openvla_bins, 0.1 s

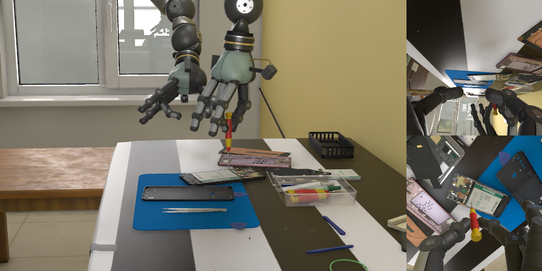R 51 -23 1192, -11 98 19, -64 8 -77, 6, tips 0 -12 144, 23 78 145, 0 11 146, -23 78 145. L -34 -39 1350, 3 85 -53, 100 -1 5, 29, tips 0 24 129, 23 -102 129, 0 -23 131, -23 -103 129. Base. Camera 1051, 0 -97 -22

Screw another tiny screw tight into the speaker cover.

131 128 129 127 163 135 0 128 128 128 128 128 128 128 128 128 128 128 128 128 128 128 128 128 128 59 128 128 128 128 128 128 128 128 128 128 128 128 128 128 128
